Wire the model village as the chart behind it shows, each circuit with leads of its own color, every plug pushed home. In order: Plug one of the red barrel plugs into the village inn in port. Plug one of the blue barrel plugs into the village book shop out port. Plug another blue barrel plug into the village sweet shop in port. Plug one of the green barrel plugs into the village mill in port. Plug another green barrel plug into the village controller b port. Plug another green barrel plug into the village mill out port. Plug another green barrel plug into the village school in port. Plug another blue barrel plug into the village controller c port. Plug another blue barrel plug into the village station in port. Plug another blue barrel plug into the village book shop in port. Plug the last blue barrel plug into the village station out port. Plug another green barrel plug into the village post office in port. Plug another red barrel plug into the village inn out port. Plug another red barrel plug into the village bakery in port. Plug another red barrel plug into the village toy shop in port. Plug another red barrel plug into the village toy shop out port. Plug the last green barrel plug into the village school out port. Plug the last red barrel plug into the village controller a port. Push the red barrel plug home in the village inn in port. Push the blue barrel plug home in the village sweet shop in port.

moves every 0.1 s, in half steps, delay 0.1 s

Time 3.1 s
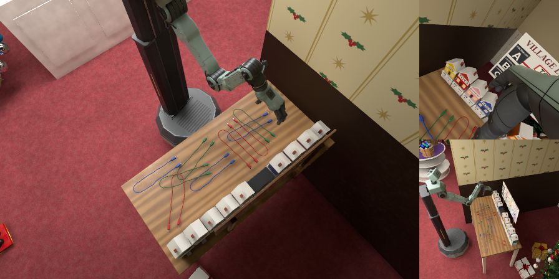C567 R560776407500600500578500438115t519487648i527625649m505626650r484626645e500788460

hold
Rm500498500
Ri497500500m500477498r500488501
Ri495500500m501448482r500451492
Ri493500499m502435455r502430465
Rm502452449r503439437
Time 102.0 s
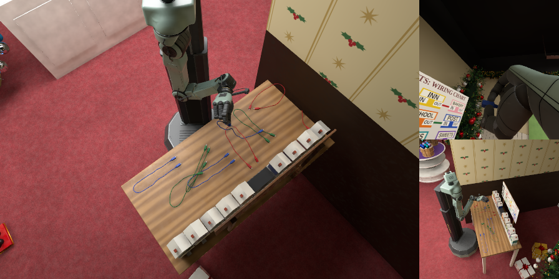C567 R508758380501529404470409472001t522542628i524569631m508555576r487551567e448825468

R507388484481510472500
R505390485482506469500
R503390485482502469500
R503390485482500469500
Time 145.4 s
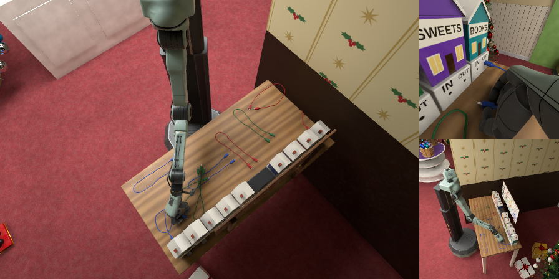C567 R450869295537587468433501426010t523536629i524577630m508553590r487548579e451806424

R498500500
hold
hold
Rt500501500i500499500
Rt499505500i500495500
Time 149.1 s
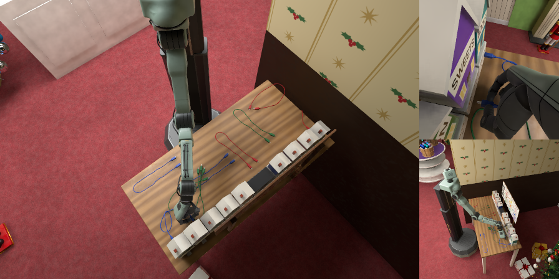C567 R462863293544589485416535458000t523542629i527568631m508554576r487552568e457796406

R508496492
R506498492
R506500490
R506500490
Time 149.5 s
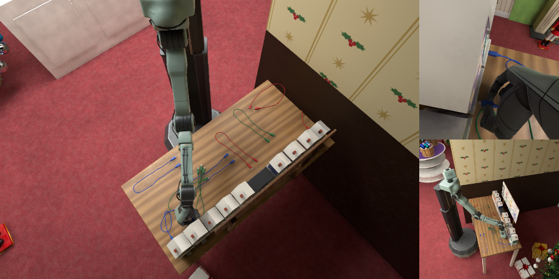C567 R464863292545588489417538460000t522542628i527568631m508554576r487552568e457790399

R506498490
hold
R506500492
R507500494
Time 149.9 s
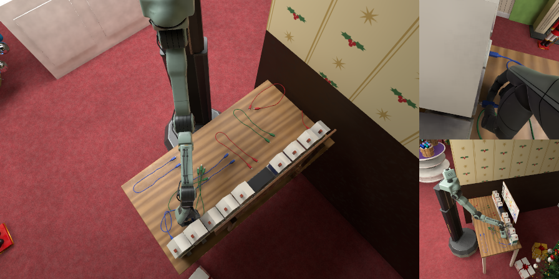C567 R464863291545588489417538460000t521542628i527568631m508554576r487552568e457790398

hold
R507500494
hold
R510500491
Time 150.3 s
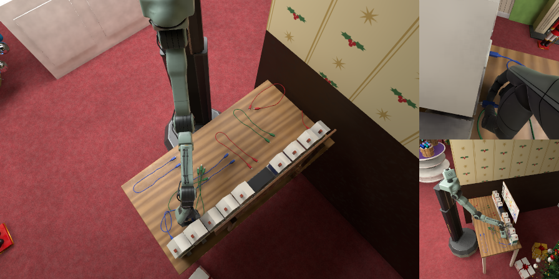C567 R464863291545588489416538460000t520542628i527568631m508554576r487552568e457790398

R511500487
R513498485
R515498484
R516498482
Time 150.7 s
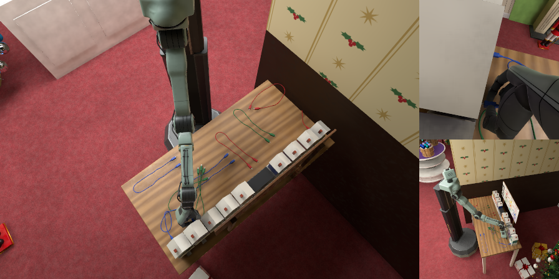C567 R465863290545588489416538460000t518543627i527569631m508554576r487552568e458788397

R518500481
hold
R512500489
hold
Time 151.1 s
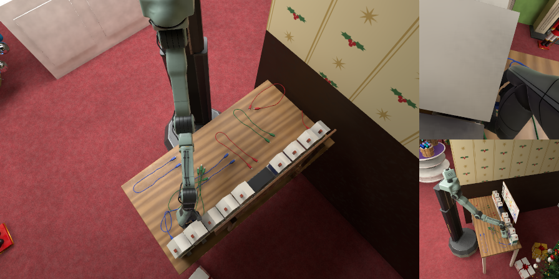C567 R466863289545588489416538460000t518543627i527569631m508554576r487552568e458787395

hold
R512500489
R515500486
R517500484
R517500484
hold
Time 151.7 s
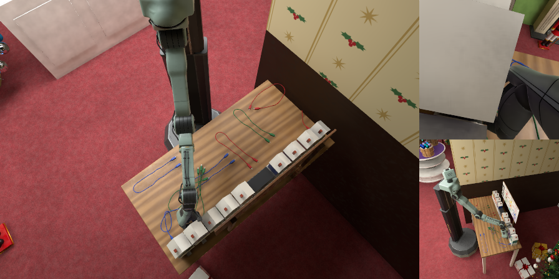C567 R466862288545588489416538460000t518543627i527569631m508554576r487552568e459786394

hold
hold
R507498496
R501498504
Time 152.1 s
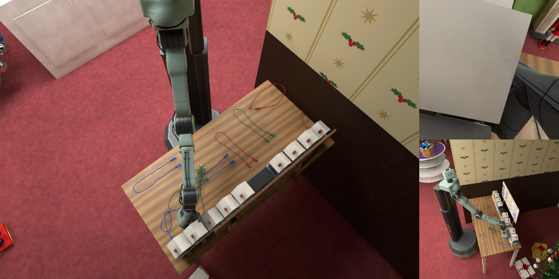C567 R466863288545588489416538461000t518544627i527568630m508554576r487552568e459786394

R494500510
R486500518
R481500523t506514493i500485491
R479500523t505510496i499489494m500500499r500500499
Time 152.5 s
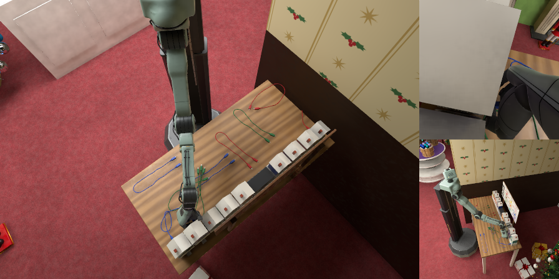C567 R465862290545589489417538460000t518543627i527568630m508554576r487552568e458790399

R483502523t505508497i498491496
R486500520t505507497i498492496
R493500512t505508497
Rt504509497i502490495m500500501
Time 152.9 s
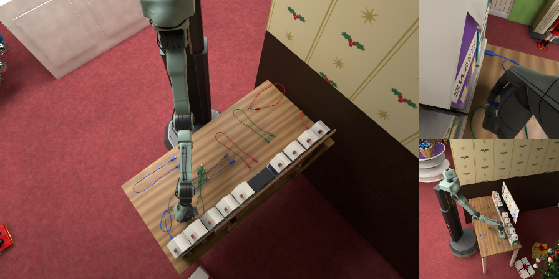C567 R462862295545589489417538460000t519542628i524568631m508554575r487552566e456794403

Ri502491495r500500501
R500500500i501491495
hold
hold
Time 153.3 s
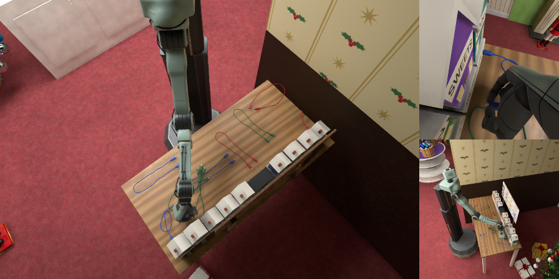C567 R461863295545588489417538460000t519542628i525568631m508554576r487552567e456794403

hold
R494502499493500504500
R487506499486498510500
R482510500477498516500t504510496i502490495
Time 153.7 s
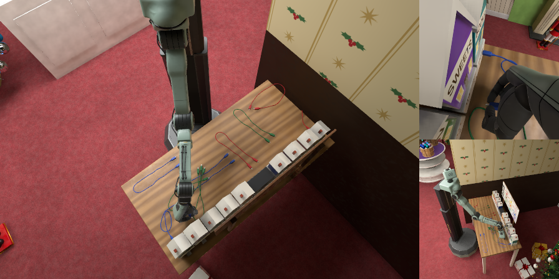C567 R460863295544589487416536459000t519542628i524568631m508554576r487552567e456795405

R475512500470498519500t504509496i502491495
R472514503466498522500t504511496i502489494
R472516503468498522500t504512495i502488493
R480518501475498516500t504514494i503486492
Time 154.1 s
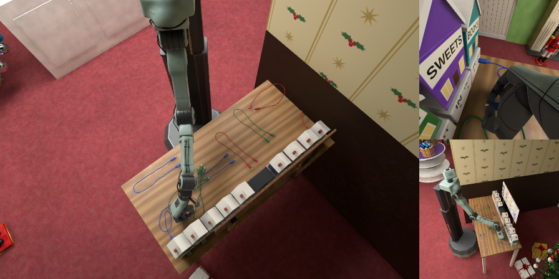C567 R455865294532590470413515452000t520542628i525568632m508554576r487552567e456802415

R487516499482498510500t504516492i503485490
R496514501t505518491i503483489
R500510502497500503500i499483489
R502504500
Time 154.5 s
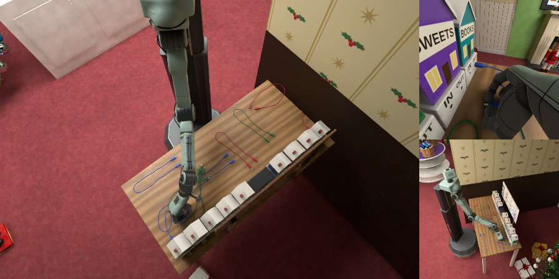C567 R451869294525588459414501450000t520543628i528567631m508554576r487552567e456805421

R500502500
hold
hold
Rt505516492i502484490m500500501r500499501
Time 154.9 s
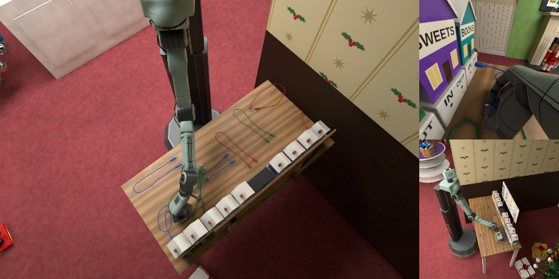C567 R451869294524587458414500450000t519543628i526567631m508554576r487552567e456805421

R498502500t504508496i500493495m500499505r500498505
Rt503497499i498505498m500499510r500498506
Rt503492501i498511499m500501509r500497509
Rt503491502i498511500m500499509r500498510
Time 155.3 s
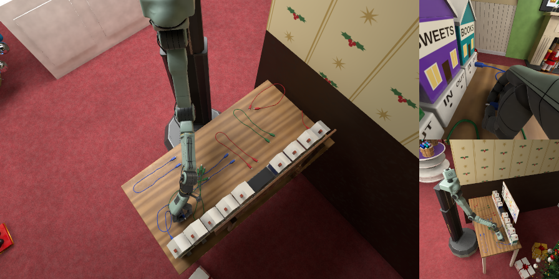C567 R451869294524587458414500450004t521540628i524572630m508553584r487549573e456805421

Ri499508501r500499507
Rt500498500i499502500r500500503
Ri500499500m500500502
Rt500501499
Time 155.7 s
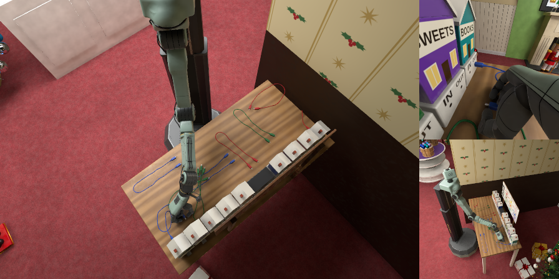C567 R451869294524587458414500450013t522534629i523579630m508552589r487548580e456805421

Rm499501502
hold
hold
hold
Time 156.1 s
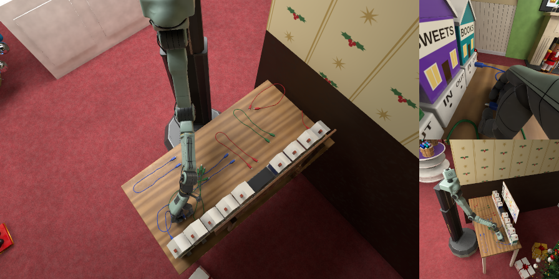C567 R451869294524587458414500450012t522534628i523578631m507552590r487548580e456805421

hold
R495502505500504498500m500500501
R491502512500506498500t500502499i500497499m500500499r500500499
R490502517t500505499i501495498m501500496r500500496
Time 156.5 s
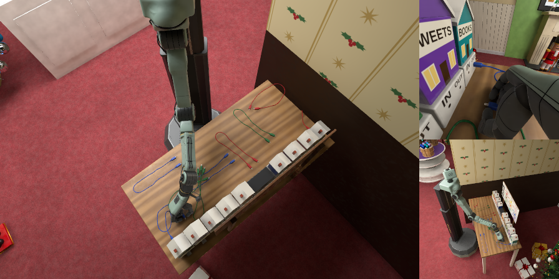C567 R450869295524587457412500452011t522535628i523578630m507552590r487548580e456806422

R491502512500502500500t500507498i501493497
Rt500499501i500501501m500500501r500500501
R499500502
Rr500500504
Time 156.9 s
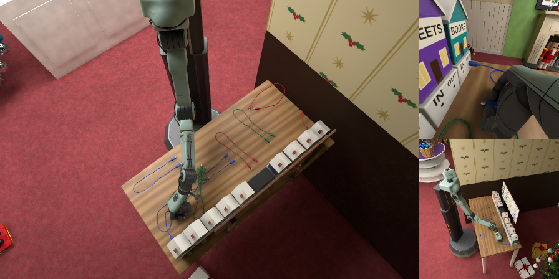C567 R449869297523587457412500453006t522538628i524574629m508552588r487548578e456806424

hold
hold
hold
hold
R501502498
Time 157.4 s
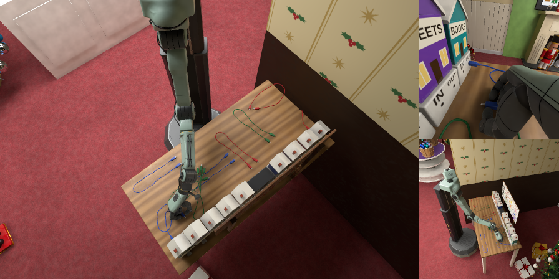C567 R449869297523587457412500453010t522535629i524577631m508552589r487548580e456806424

hold
hold
R500502500r500501500
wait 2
R497502503
R495502505
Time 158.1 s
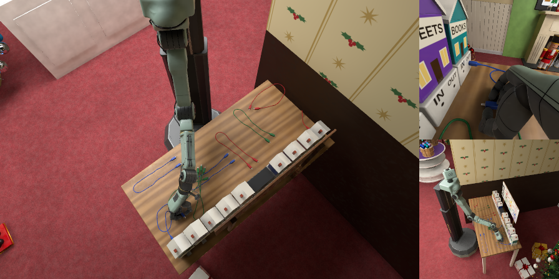C567 R449869297523587457412500453011t522535629i524577631m508552589r487549580e456806424

R496502507r499500500
hold
R499502502
hold
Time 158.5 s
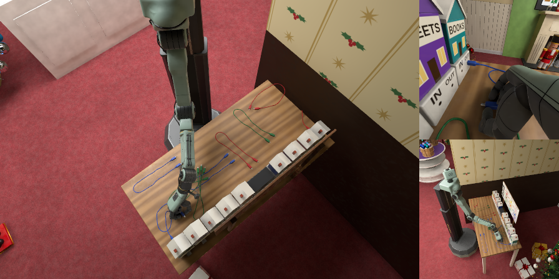C567 R448869298523587457412500453011t522535629i524577631m508552589r486549580e456807425

hold
Rt500503500i500496500r501500500
Rt500505500i501495500
Ri501495500
Ri501495500
Ri500495500
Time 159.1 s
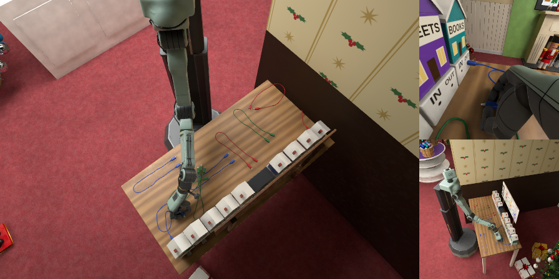C567 R448869298523587457412500453004t523539629i524573631m508552589r487549580e456807425

Ri500495500
Rt500501499i500497498
Rt501509496i502490495m500500497r500500497
Rt501516492i503485491m500500496r500500496
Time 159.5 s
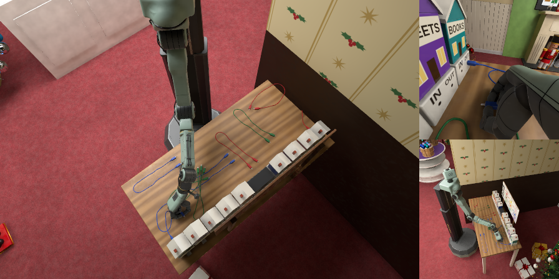C567 R448869298523587457412500453002t523540629i524569631m508552589r487549580e456807425

Rt502518491i504483490
R500496500i503483490m500500496r500500497
R500488500m500500496r500500497
R502476500r500500497
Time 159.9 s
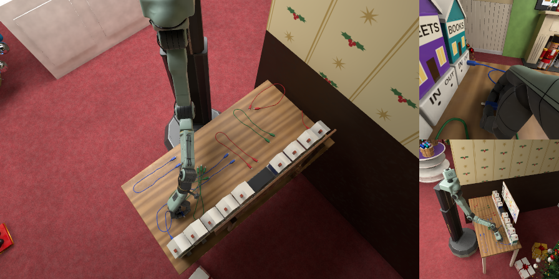C567 R448869298523588457412500453000t523541628i524568631m508552585r487549576e456807425

R502462501m500500496r500501497
R505454505505500495500m500500496r500501497
R511456512509498486500
R520470514512496481500m500501497r500501497
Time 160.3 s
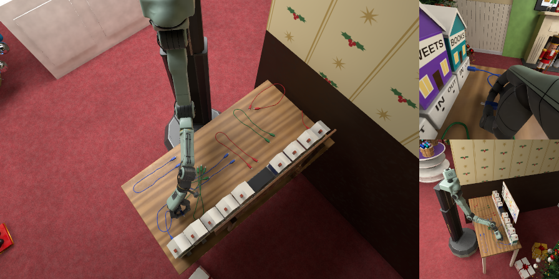C567 R449862299524588458412502453000t523541628i526568631m508553580r487550572e455807426

R527490510515496478500
R529506499512498483500
R525520486506498490500m500501499r500501498
R521524483
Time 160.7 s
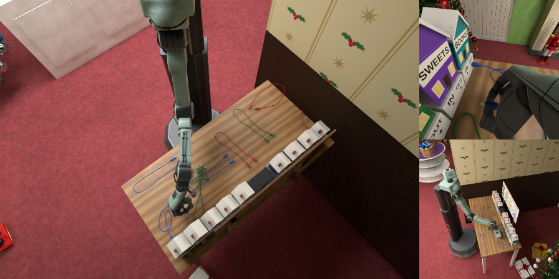C567 R455859301538586467414520452001t523541628i526568631m508554577r487551569e455806423

R513516485502500500500
R506508492
hold
hold
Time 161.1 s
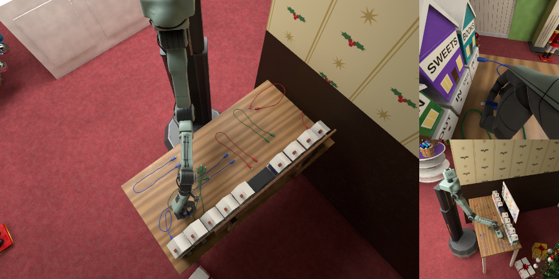C567 R458863298539586469415521452001t523541628i526568631m508554576r487551567e456805420

hold
hold
R506500490
R514500480500498502500
R519500475
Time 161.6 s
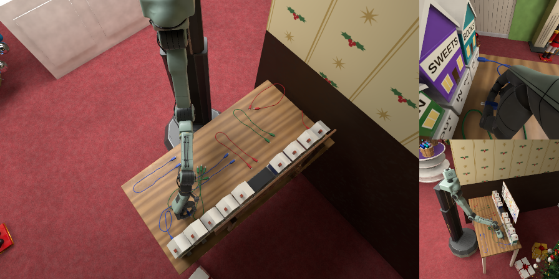C567 R458863297539586468415521452001t523541628i526568631m508554576r487551567e456804420

R521500475502498501500
R517498477502500501500
R512498483
R509500488
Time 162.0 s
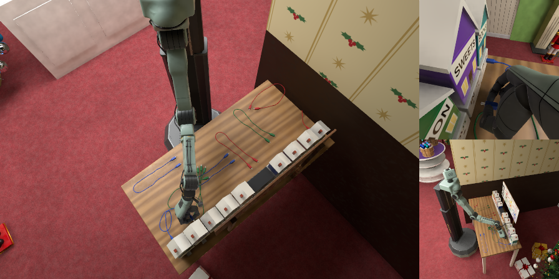C567 R462863292538587470415520451001t523541628i526568631m508554576r487551567e458801413

R510498489
R508500492
R508500490
R506500490
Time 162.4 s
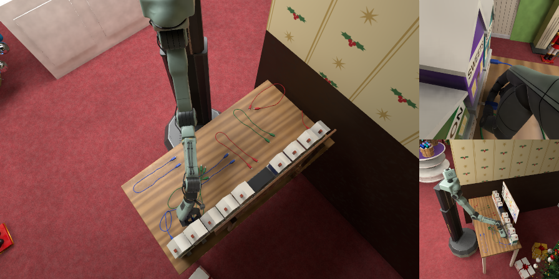C567 R464863289538587470415520452001t523541628i526568631m508554576r487551567e459799410

R506500492
R504500493
R505500495
hold
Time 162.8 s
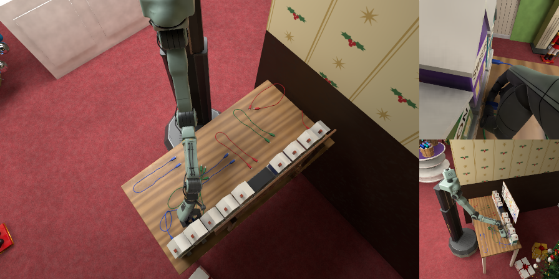C567 R465863289538587470415520452001t522541628i526568631m508554576r487551567e459798409

hold
hold
R506500492
R509500488
R511500487
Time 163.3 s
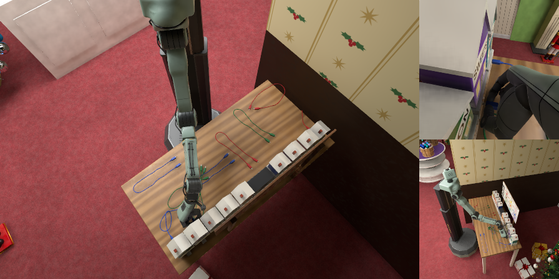C567 R466863288538587470415520452001t522541628i526568631m508554576r487551567e460797408

R511498487
R513498485
R512498483
R513498485
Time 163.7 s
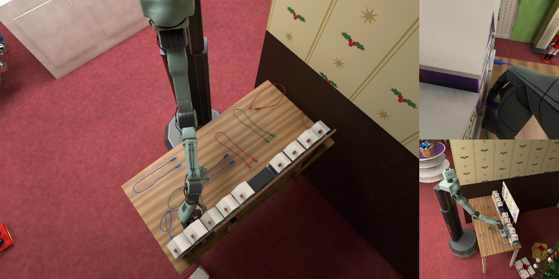C567 R466863287538588470415520452000t519542627i526568631m508554576r487551567e460797407

hold
hold
R509498488
R508498490
R504498493
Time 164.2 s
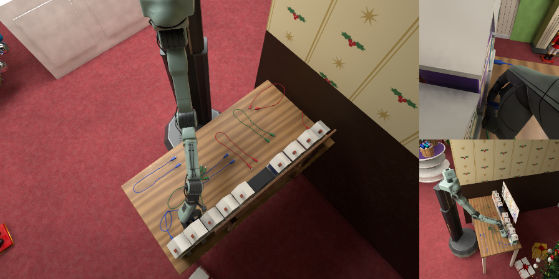C567 R466863287538587470415520452000t519542627i526568631m508554576r487551567e460797407

R503498495
hold
R503500495
hold
R503498495
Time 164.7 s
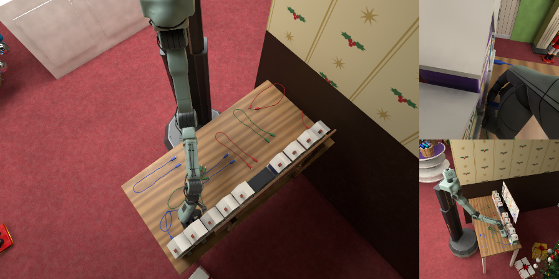C567 R466863287538587470415520452000t520542627i526568631m508554576r487551567e460797408

hold
Rt504514494i502485491
R501500498t502506498i501493497
R500500500t501500500i501500500
Rt500499500
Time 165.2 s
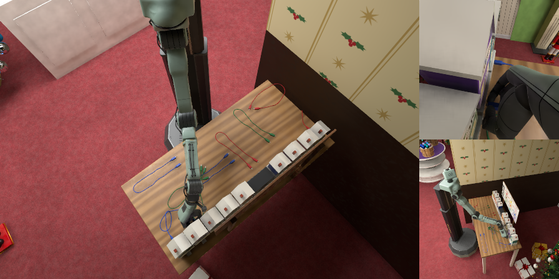C567 R466862287538587470415520452000t519542628i524568631m508554576r487551567e460797408

Rt500499500i500501500
R497500505t501499500i500501500
R492500510t501497500i500503500
R488502517t501495500i500504499
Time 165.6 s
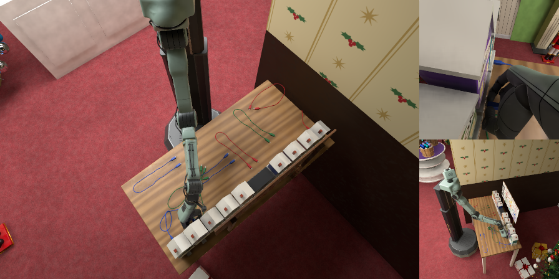C567 R466862287538587470415520451003t519540628i526570632m508554576r487551567e460797408

R483500523t500496500
R485500522t501499500i499504499m500499506r500498505
R488500517t501501501i498502500m500500507r500499506
R492500510t502502501m500500507r500499506
